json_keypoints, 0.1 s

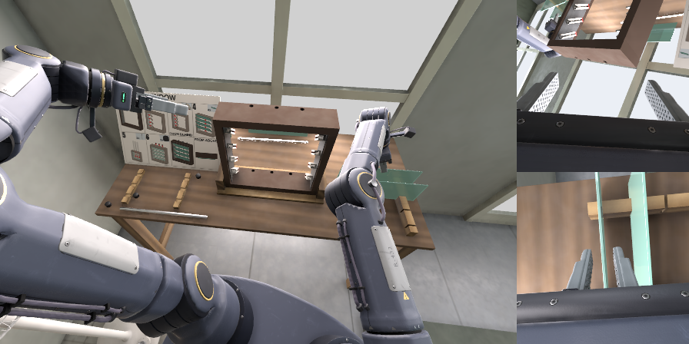R 702 -175 124, 14 -45 -88, -96 -29 0, 26. L 372 387 438, 66 -52 -54, 41 85 -32, 110. Base. Camera 42 31 750, 57 24 -78, 39 -92 0
{"right": {"points": [685.3, -121.0, 229.9, 723.9, -168.3, 124.1, 679.9, -181.5, 124.0]}, "left": {"points": [293.0, 449.5, 503.0, 398.9, 442.8, 417.2, 345.9, 331.7, 458.9]}, "base": [0.0, 0.0, 0.000]}

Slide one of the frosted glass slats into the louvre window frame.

{"right": {"points": [686.6, -124.6, 211.5, 725.2, -172.0, 105.7, 681.2, -185.2, 105.5]}, "left": {"points": [293.0, 449.2, 503.1, 399.0, 442.4, 417.4, 345.9, 331.4, 459.1]}, "base": [0.1, 0.0, 0.000]}
